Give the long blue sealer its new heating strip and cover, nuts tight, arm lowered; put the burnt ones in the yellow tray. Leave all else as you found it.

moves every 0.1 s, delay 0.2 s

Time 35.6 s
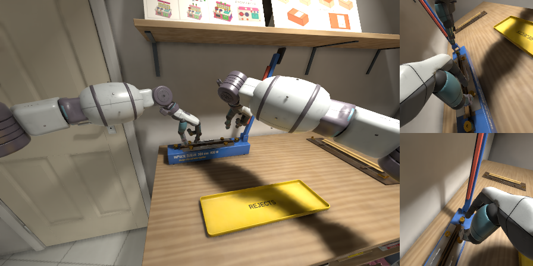C525 R539567406483593533594505533020t521530653i522586654m508554593e603536302 L488581396501600500405501469014t521466653i523418655m509445593e375531319 E514526

R489522502491501492500e473495512
R493515502494501495500e482489507
R495508501496501497500e486489505
R498503501498500498500e493494502
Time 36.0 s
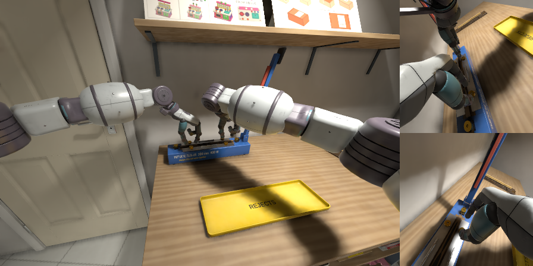C525 R534578406496598520595498531020t521530653i522586654m508554593e591534307 L488581396501600500405501469014t521466653i523418655m509445593e375531319 E514526

R500501500e499497500
hold
hold
R501506500 L499504500
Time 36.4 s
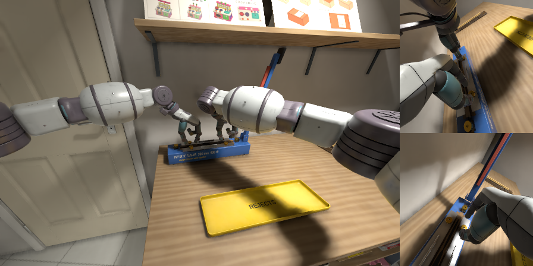C525 R534580407498599517595496531020t521530653i522586654m508554593e590533307 L488581396501600500405501469014t521466653i523418655m509445593e375531319 E514526

R501513499 L499509500500501499500
R502517498500501501500 L499513500
R502516499 L499513500
R502512499 L499509500
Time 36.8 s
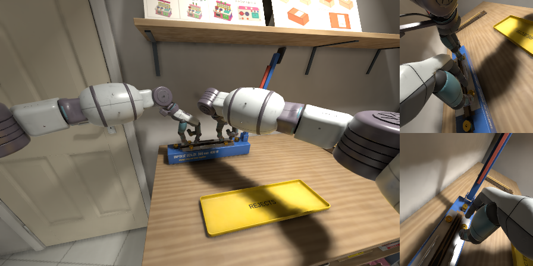C525 R534583406498599517595497531020t521530653i522586654m508554593e591535307 L488583396502600500405502469014t521466653i523418655m509445593e375533319 E514526

R501506499501500500500 L499505500
hold
L500501500
hold
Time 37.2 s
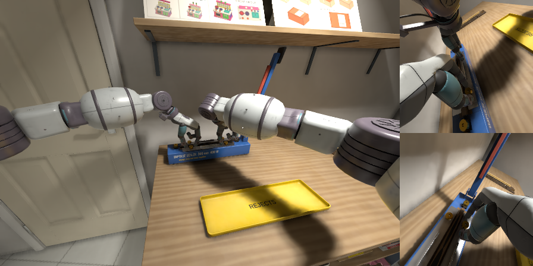C525 R535586406497598518595497530020t522530653i522586654m508554593e592537307 L487586396502600500405502469014t521466653i523418655m509445593e375533319 E514526

Rt499500501
hold
L500501500
Rt499500500 L500502501
L500503501
hold
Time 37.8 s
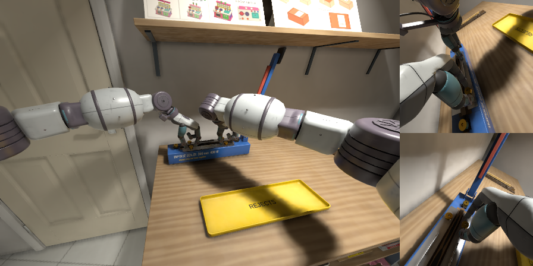C525 R535586406497598518595498530020t522530654i522586654m508554593e592537307 L487586396502600500405502469014t521466653i523418655m509445593e375534319 E514526

L501502500
L501502500
hold
L500501501
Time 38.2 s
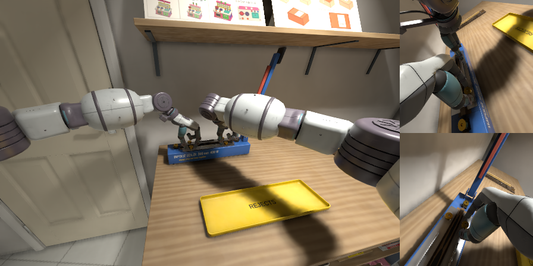C525 R535586406497598518595498530020t522530653i522586654m508554593e592537307 L487587396502600500405502469014t521466653i523418655m509445593e375534319 E514526

Rt498500500
hold
hold
L500501500
L500502500
Rt498500499 L500503501
L500503501
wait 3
Rt499502501i500498501 Li500501500
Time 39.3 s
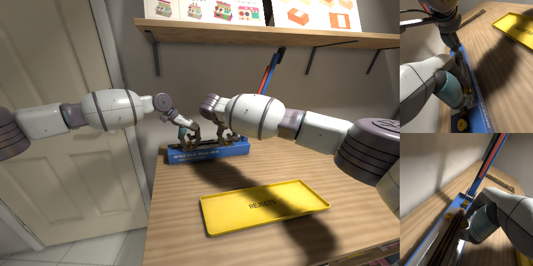C525 R535586406497598518595497530020t521530653i522586654m508554593e592537307 L487587396502600500405502469013t522466653i523418655m509445593e375534319 E514526

Rt500503501i500497501 Lt500496499i501506498m500500499
Rt500504500i501495500 Lt501489498i502512497m500500496
Rt500505500 Lt501482496i502517495
Rt500507499i501493499m500500499 Lt502483495i503518494m500500496
Rt501514497i502487497m500500496 Lt501491497i502512497m500500496
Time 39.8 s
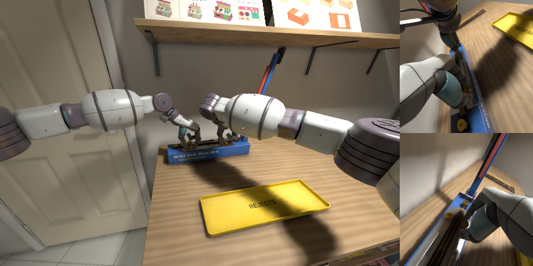C525 R535586406497598518595498530015t522532653i523581655m508554593e592537307 L487588396502600500405502469005t522460652i524423654m509445589e375534319 E514526

Rt501521494i503479494 Lt500494498i501508498m500500496
Rt499500500i499505501m500500502 Lt500497499i500506498m500500496
R501500497i498508502m500500503 L503501504t500501500i500502499m500500496
R501497492t499498501i498509502 L508500510501500500500t499506502i499497501m500500496
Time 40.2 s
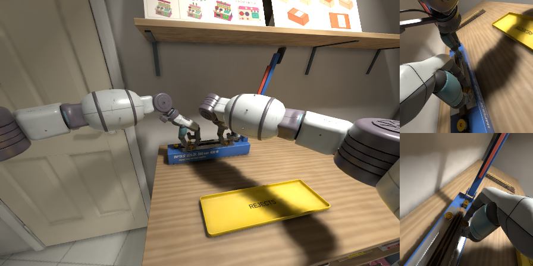C525 R535586406497598518595497530007t522537652i524574654m508554590e592537307 L487588396502600500405502470006t522460652i524423654m509445585e375534319 E514526

R499496489i499503501m500500501e506492497 L510500509t499501501i500499501m500500501
R495496489e504488497 L509501500t498493499i500503500m500500502
R494499494t501500500i500498499e498489500 L506501492t498494499i500498500m500500505
R495501500e496493501 L505501491t499491499
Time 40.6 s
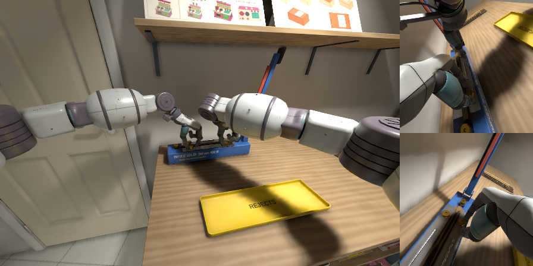C525 R534585402497598518595497530013t521535653i523582656m509554593e594535306 L490587398501600501405502469016t521471654i524423654m509445583e377533320 E514526

R498501503e495496502 L505501495t502491499
Lt504489498m500500503
Ri500499500 Lt506487498
Lt507486497m500500503
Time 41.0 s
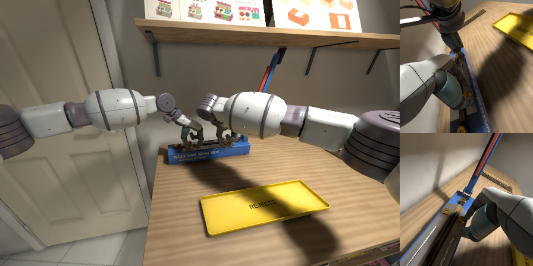C525 R533585402498598518595497530012t522535653i523581655m509554593e593533306 L491588396501600501405502469019t517472654i523420655m509445587e377533320 E514526

L501500500500500500500t507485497m500500503
L501500501t506484497
Ri501498500 L502500501t504484497m500500502
Lm500500502
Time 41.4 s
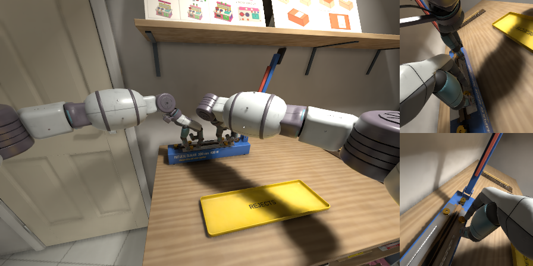C525 R533585402498598518595497530012t522535653i523581655m509554593e593533307 L490588396501600501405501469015t523468654i523419655m509446591e377533320 E514526

R501501500 Lt502484497
Ri500497499 Lt500485497
R501501502 L504500501t499485496
R500502504 L507498499t498485496
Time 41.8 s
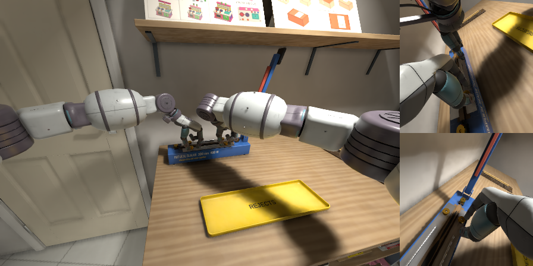C525 R533585402498598518595497530012t522535653i523581655m509554593e593533307 L490588395501600501405501469012t526465654i523419655m509446593e376533320 E514526

R498503505 L511497496499500499500t497485496
R496503508 L512497493t496486496
R494504512 L506498492t494491497
R492504513 L489500492t497505501
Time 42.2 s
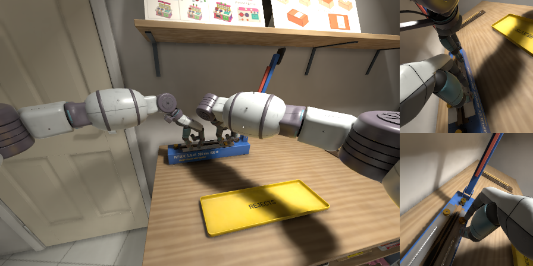C525 R532586403498598518595497530012t522535653i523581655m509554593e591534307 L493587393502600501405502469000t523453651i523419655m509446593e377532320 E514526

R495503511 L476500495t499511503
R508501510i501494499 L479500501t500511503
R521500508i501494499 L489501507t501507502
R521500500500500500500e513497495 L496502510
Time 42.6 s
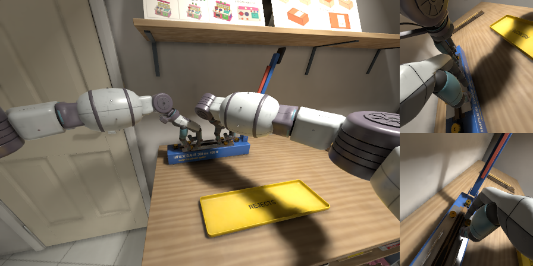C525 R533586408498598518595497530012t522535653i523580655m509554593e589534308 L487587391502600501405502469008t521461652i523419655m509446593e373532316 E514526

R512501493 L496502512
R507500489t497505499i500502501 L493502512i499501500
R507500488t494509498 L495502512
R509500488t493512498i499502500 L510502512i500507499
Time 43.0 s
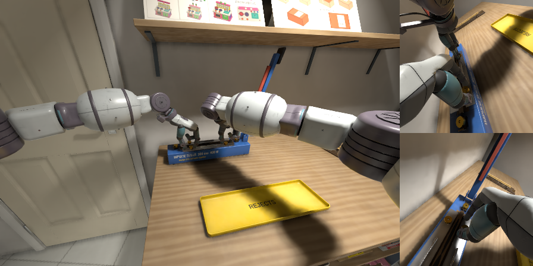C525 R537586406497598518595497530018t526527655i524578654m509554593e593533306 L485587395502600500405502470014t521464653i523414656m509446593e373533317 E514526

R507499489t495513498 L522501510i501509499e519501513
R492500491t499511498 L520500501i500504500
R479500493t501502499i500501500 L510500492i500499500
R478502499t502497500 L506500487t503491499
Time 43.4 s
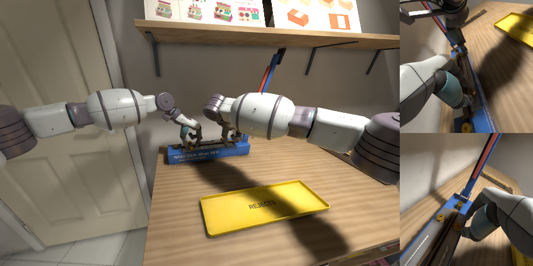C525 R538586402497598518595497530007t519540653i523580655m509554593e596534305 L490588399502600500405501469018t519472654i523421655m509446593e378534321 E514526

R488501507t502495501 L508499487t506489499
R496502511 L511498487t507487498
R495503513 L508499488t505486497
R493503513i501496500 L490500491t502488497
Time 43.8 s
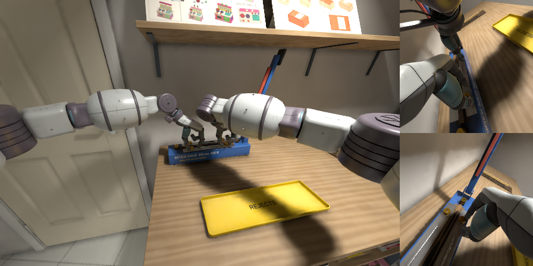C525 R533587404498598518595497530012t521536653i523584655m509554593e591535308 L493588394502600501405502469015t522468654i523420655m509445593e377533321 E514526

R495502512i501495499 L475501495t499500500
R508501510i501493499e501497500 L478501501t498505501
R521500507 L489501506
R522500500 L496501510
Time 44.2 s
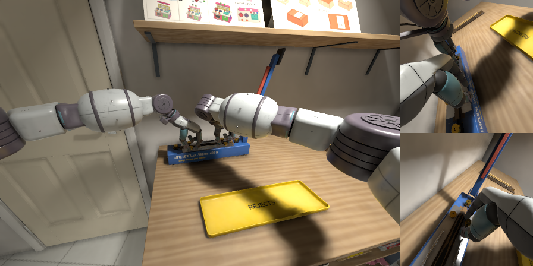C525 R532587408498598517595497530012t521536653i523581655m509554593e588534308 L487587391502600501405502469008t523461652i523420655m509445593e373533316 E514526

R513499493i499501500 L496501512
R507500489t498506499i499502500 L493502513
R507499488t495510498 L495502512i499503500
R509499488t495513498 L510502512i500507499
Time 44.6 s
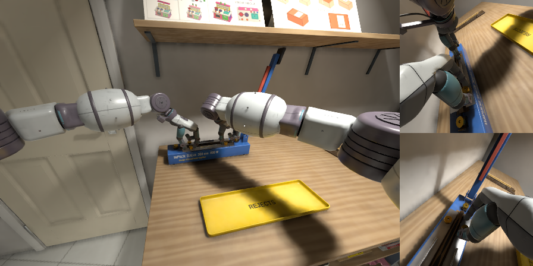C525 R537586406497598518595497530019t525527655i523579654m509554593e593534306 L485587395502600500405502470013t522464653i523414656m509445593e373533317 E514526

R507499489t497513498 L523501509i500509499
R492499491t500511498i500501500 L521500501i500504499
R478500494t501502499e488498505 L510500493t500497500i500500499
R478501500t502497500 L506500487t503490499i500498500
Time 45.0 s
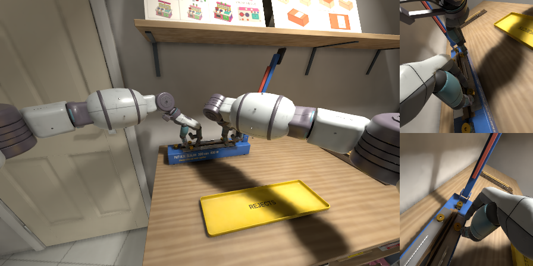C525 R538586402497598518595497530007t520540652i523580654m509554593e596534305 L490587399501600500405501469019t519473654i523421655m509445593e378532321 E514526

R488501507t502495501 L507500486t506488499e497501498
R496502511 L510499487t507486499e498502499
R495503513t500498501 L508499489t505485498
R493504512i501496500 L491500491t502488498
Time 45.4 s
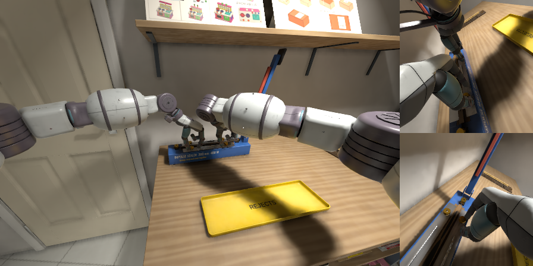C525 R533586404498598518595496530012t522537653i523584655m509554593e591534308 L493587394502600501405502469015t522468654i523420655m509445593e377533320 E514526

R495501512i501494500 L476500494t499500500
R508499510 L477500500t498505501
R521499507i500494499e512498495 L488501507t498506501
R522500500i500497499 L496502511
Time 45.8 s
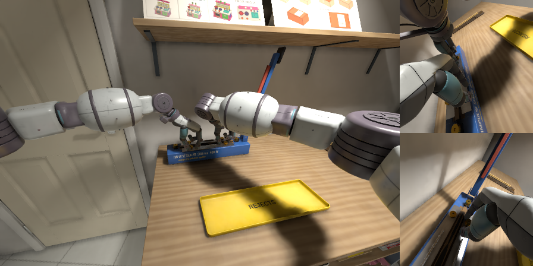C525 R533586408498598517595497530012t521535653i523580655m509554593e589534308 L487587391502600501405502469007t523460653i523420655m509445593e373532316 E514526

R512501493i500501500 L496502512t499502500
R507501490i500503500 L493502513
R507500488t495510498 L495502512
R509499488t495512497 L510501512i500507499
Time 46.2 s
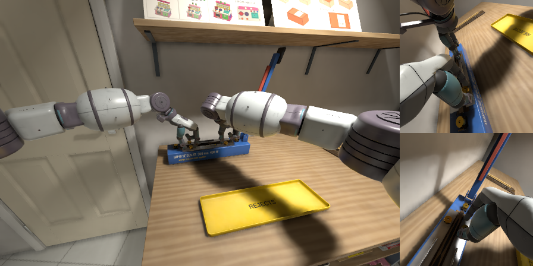C525 R537586406497598518595497530019t525527655i524579655m509554593e593533306 L485587395502600500405502470014t522464653i523414656m509445593e373533317 E514526

R507499489t496513497 L523500509i500509499
R492499491t499512497 L521500501i500505499
R479500493t501504499e488497505 L510500492i500500499
R478501500t502497501 L506500487t504490499i500498500e497501498
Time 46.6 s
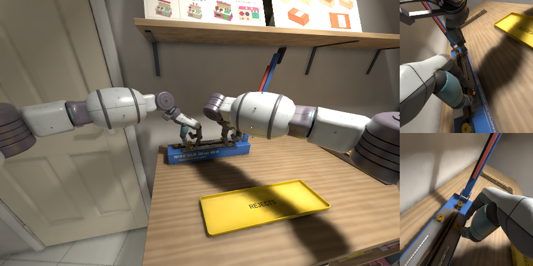C525 R538585402497598518595497530007t519540652i523580655m509554593e596533305 L490587399501600500405501469019t518473654i523422655m509445593e378532321 E514526

R488501507t502495502 L507500486t506488499e498503499
R496502511 L510500487t507486498
R495502513i500497500 L508498489t505486497
R492504512i501496500 L491500491t502488497
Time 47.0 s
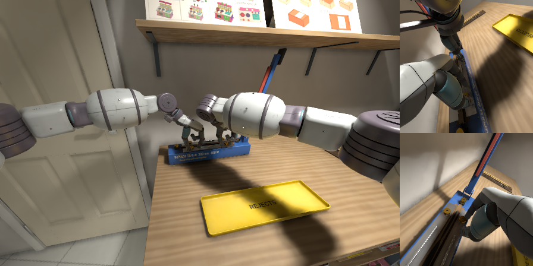C525 R533586404498598518595496530012t521536653i523584655m509554593e591533307 L493587394502600501405502469015t522468654i523420655m509445593e377533320 E514526

R495502511i501494499 L475501494t499500500
R508500510 L477501501t498505501
R521499508i501494499 L489501507
R522500501i500497500 L496501510
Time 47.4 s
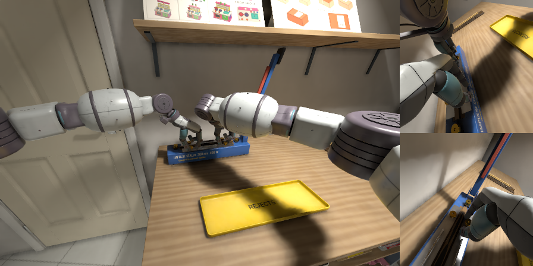C525 R534587409498598517595497530011t521536653i524579655m509554593e589534308 L487587392502600501405502469009t523462652i523420655m509445593e373533317 E514526

R513501493i500501500 L496502512t499502501
R507501489i499502500 L493502513
R507500487t494509498 L494502511
R510500488t494512497e515496493 L503502505i500507499
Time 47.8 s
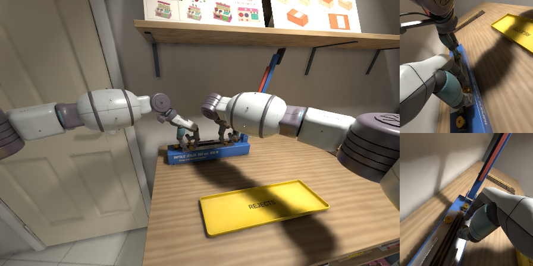C525 R537586407497598518595497530019t526527655i523579655m509554593e593534306 L485588395502600500405502470014t522464653i523414656m509445593e373533317 E514526

R508500490t495513497i500501500 L512501499i500509499
R495500495t499512497 L511500497i500508499
R483500502t501504499
R483501509t502497501 Li500499500
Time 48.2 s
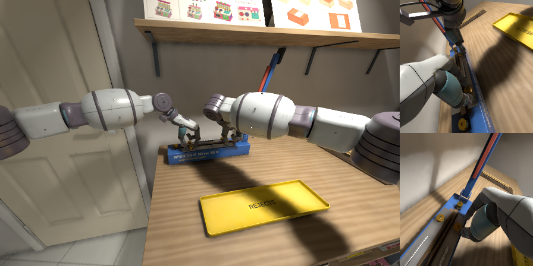C525 R539586403497598518595497530007t519540652i523580655m509554593e596533305 L488587396502600500405502469011t521465654i523422655m509445593e375533319 E514526

R490502512t502495502 Li500497500
R498502508
hold
hold
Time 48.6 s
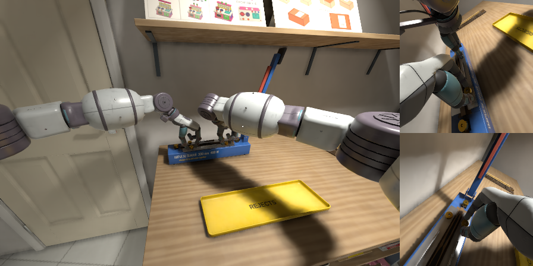C525 R534587406498598517595497530011t521536653i523580655m509554593e591534307 L488587396502600500405502469011t521465654i523420655m509445593e375533319 E514526

hold
R501499494 L504500506
R503498488 L509500510
R501498486e509495496 L509500504
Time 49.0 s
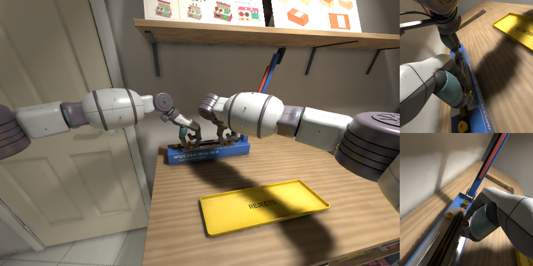C525 R534586405498598518595497530011t521536653i523580655m509554593e592534307 L489587397502600500405502469012t521465654i523420655m509445593e376533319 E514526

R497499489 L506500495t500495499
R494499498 L506500489t501491498
R494500506 L507499487t503489498
R494502511 L509499488t504487497
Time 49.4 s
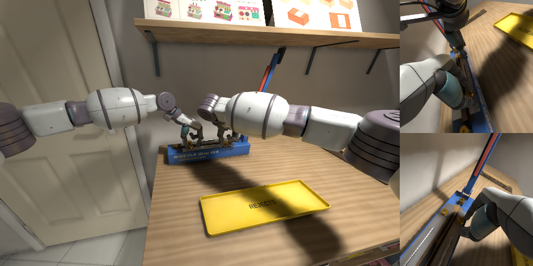C525 R534585401498598518595497530011t521536653i523580655m509554593e594533306 L491587396502600500405502469019t519472654i523420655m509445593e377532320 E514526

R494503512 L506498489t503487497
R492503512500499500500 L492499491t501490498
R494502511i501495500 L477501494t499500501e481505487
R507501511i501494500 L478501500t499505502
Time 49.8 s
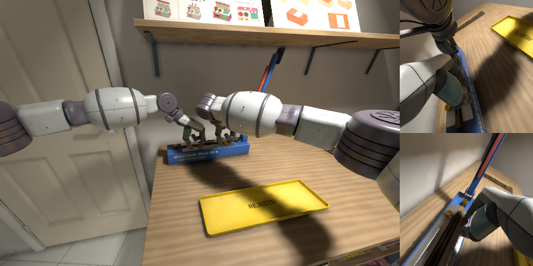C525 R531586406498598517595497530013t521536653i523584655m509554593e588533308 L491586391501600501405502469006t523459651i523420655m509445593e374531318 E514526

R521500509i501493499e510498496 L487502507t499505501
R522499502i500497499 L495501511
R512500493i499501500 L496502511i499500500
R507501489 L492503513t500501500i499501500
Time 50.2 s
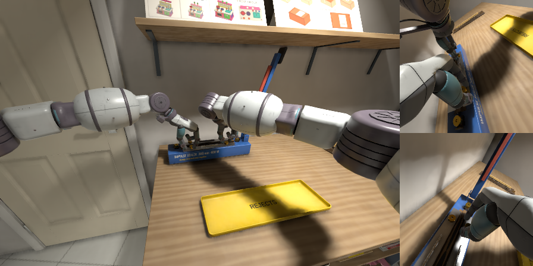C525 R536586409498598518595497531016t523530654i524578655m509554593e591533307 L486587393502600500405502470011t522463653i524419655m509445593e372532316 E514526

R507500488t496510498i500502500 L493502513i499504499
R509499488t495512497 L508502512i500509498
R508499489t497514497 L522501510i501511498e519500513
R494499491t499512497 L521500502i501507499e513502509
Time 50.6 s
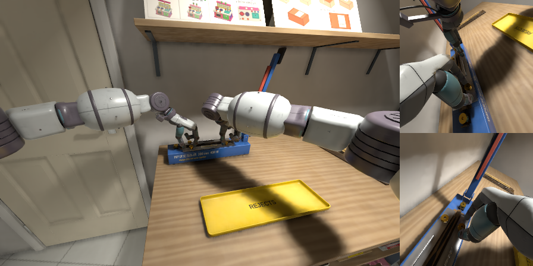C525 R539586404498598518595496531016t520530654i523580655m509554593e596533305 L486587397502600500405502469013t522464653i523416655m509445593e375532318 E514526

R479500493t501503499 L511500493t500499500i500500501e503499502
R477501499t501497501 L506500488t502492499e497500498
R487500507t502495502 L506499487t504490499e497499498
R495502511t501496501 L509499487t505488499i500499500
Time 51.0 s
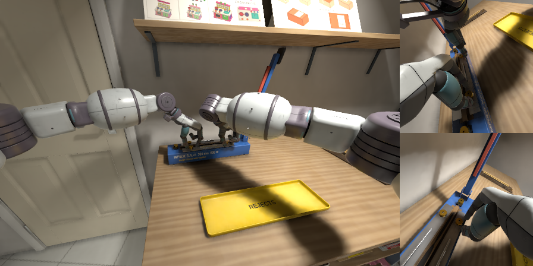C525 R534586401498598518595496531007t520540652i523580655m509554593e594533306 L491587396502600500405502469018t518472654i523421655m509445593e378533320 E514526

R495503512 L508498488t504488498
R493503512t500499500i501496499 L493499491t502490498
R494503511i501495499 L476500494t500499500
R507501510i501494499 L477501500t499504501
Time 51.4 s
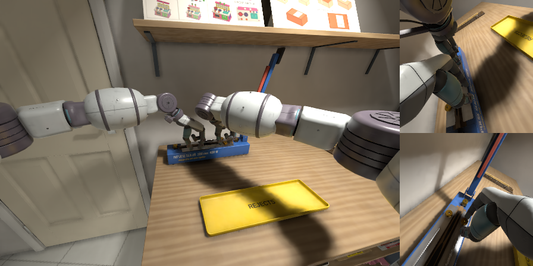C525 R531586406498598517595497530013t521536653i523584655m509554593e588533308 L491587391501600501405502469007t523460652i523420655m509445593e374532319 E514526

R520500508i500494499e510497496 L488501506
R522500502i500496500 L496502510
R513500494i500501500 L496502512t499502500
R508500489t498506499 L492502513t499501500
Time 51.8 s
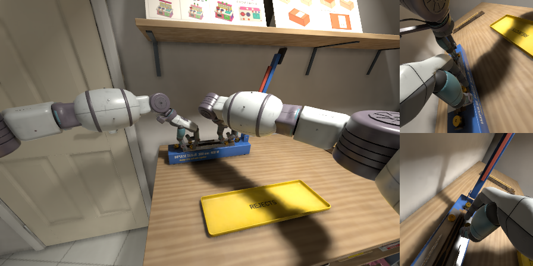C525 R536586409498598518595497531015t523530654i523578654m509554593e591533307 L486587393502600500405502470011t522463653i524419655m509445593e372533317 E514526

R507500488t495510498 L493501513i499504499
R509500488t495512498 L508501512i500509498
R508499489t497514498 L522501510i500511497
R494499491t500512498 L521500502i501507498
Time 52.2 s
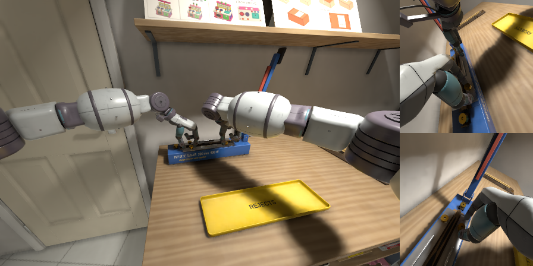C525 R539586404498598518595496530016t520531654i524580654m509554593e596533305 L486587397502600500405502470013t521464653i523416656m509445593e375533318 E514526

R479500493t501503500 L510500494i500501500
R477501499t501497501e485499507 L505500488t503492499i500498501e498502497
R487501507t501495501e487498505 L506499486t505490499
R495502511e488499505 L510498487t506489498
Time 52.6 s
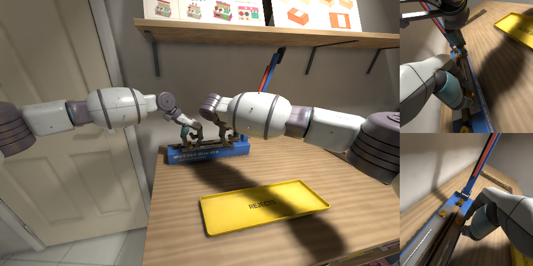C525 R534586401498598518595496531007t520540653i523580654m509554593e594533306 L491587396502600500405502469018t517472654i523421654m509445593e378532320 E514526

R495503512 L508498488t504488498
R492503512 L492499491t502490498
R494502511i501495500 L476501494t499500500
R507500510i500494500 L477501500t498504501
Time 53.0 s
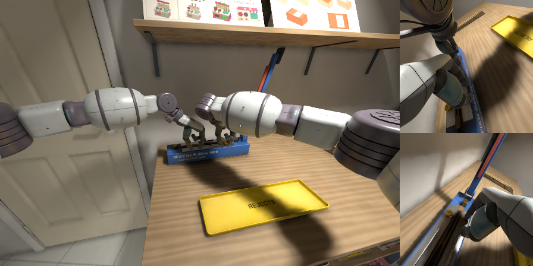C525 R531586406498598517595497530013t521536653i523584655m509554593e588533308 L491586391501600501405502469006t523460652i524420655m509445593e374532318 E514526

R521499508i500493500 L488501506t498505501
R522500501 L496501510
R513501494i500501500 L496502512i499500500
R507501490e513498494 L492502513
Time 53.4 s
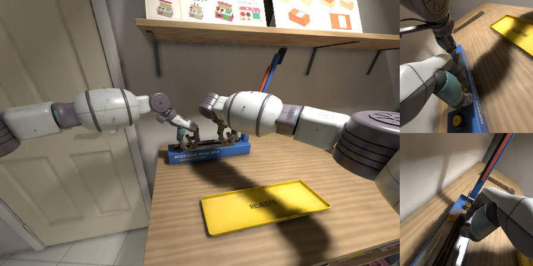C525 R536586408498598518595497531015t523530654i523578655m509554593e591534307 L486587393502600500405502470011t522464653i524419655m509445593e372532317 E514526

R507501488t495510498e513496494 L493502514
R510500488t495512498 L508502513i500509499
R508499489t497513498i500501500 L522501510i501511498
R494499491t499512498 L521501501i501507498
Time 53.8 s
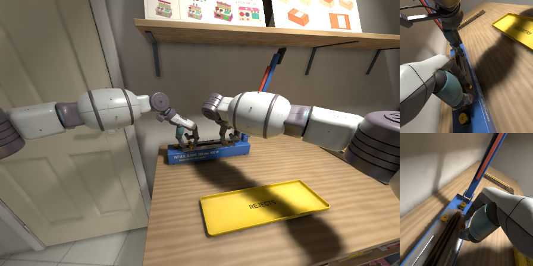C525 R539586404498598518595496531016t520531654i523580655m509554593e596533305 L486587398502600500405502470013t522464653i522416656m509445593e375533318 E514526

R479500493t501504499 L511500493i500501500e503500502
R478501499t501497500 L505500488t503492499i500498501e498502499
R487501506 L506499487t505490499
R495503511t501496501 L509498487t506489499
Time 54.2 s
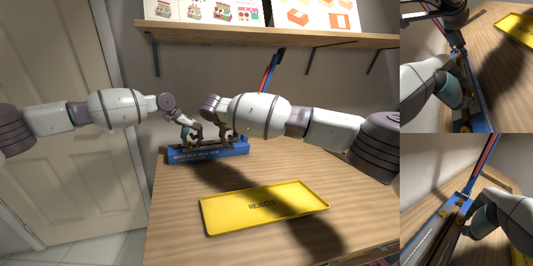C525 R534586401498598518595496531007t520540652i523580655m509554593e594533306 L491588396502600500405502469018t517472654i523421655m509445593e378533320 E514526

R495502513 L509498488t505489498
R492503512i501496499 L493500491t502490498
R494502511i501494499 L476501494t499499500
R507500510i501494498 L476500500t498504501
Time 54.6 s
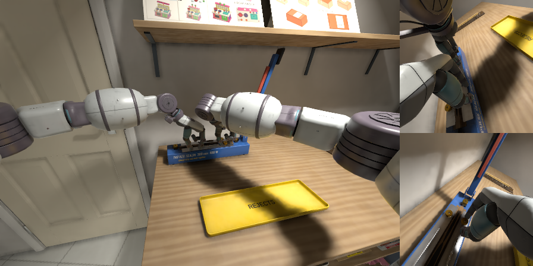C525 R531586406498598517595497530013t521536653i523584656m509554593e588534308 L492587391501600501405501469007t524460652i523420655m509445593e374532319 E514526

R521499508i501493498e511498496 L487500506
R522500501e515497494 L496501510
R513501494i499501501e512497495 L496502512
R507500490e513499494 L493502514i499501499
